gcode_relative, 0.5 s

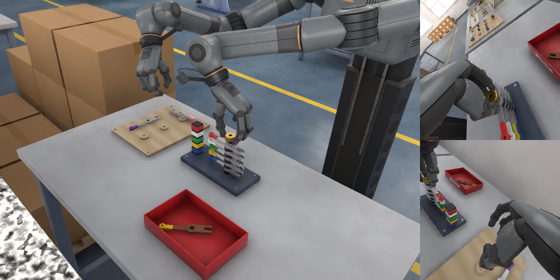R 636 -274 161, -22 24 -94, 86 50 -7, 22, tips 17 20 107, 26 73 109, 6 44 75, -13 40 67. L 604 -6 135, 2 -1 -100, 29 -96 1, 25, tips 17 -27 123, 26 -70 125, 6 -67 125, -13 -40 67. Base. Camera 1130 561 619, -53 -65 -55, -78 62 2

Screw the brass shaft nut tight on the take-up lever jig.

T1 G91 G1 X0.0 Y0.0 Z0.0 A0.0 B0.0 C0.0 S22.0
T2 G91 G1 X0.0 Y0.0 Z0.6 A1.0 B-0.1 C-47.0 S6.8
T2 M100 (thumb) 1.1 -16.1 -4.1
T2 M100 (index) -1.2 12.2 -2.1
T2 M100 (middle) 0.0 13.1 -3.3
T2 M100 (ring) 0.1 -0.1 -4.1
